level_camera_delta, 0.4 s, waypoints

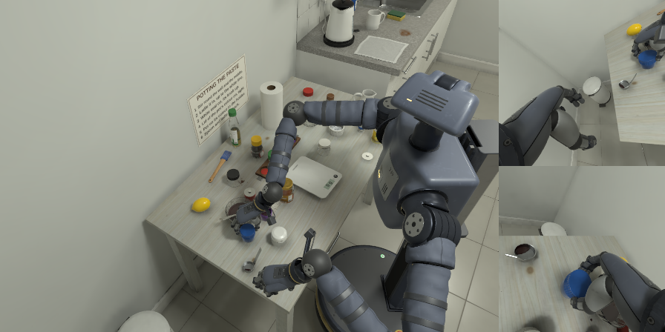R -91 1155 732, 0 100 -1, -100 0 -10, 49, tips 13 15 124, 24 79 125, 6 79 125, -10 43 56, -22 41 51. L 7 1004 440, -1 100 0, 99 1 -16, 70, tips 15 -4 125, 24 -89 125, 6 -90 126, -10 -41 66, -21 -39 60. Base. Camera 1957, -5 73 68, 100 7 0

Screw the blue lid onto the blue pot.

R501506500501541499485t505535490i498482497m500481495r500500500l501498501 L500501500500500500501t500501500i500499500m500500500l500500500 B500500499
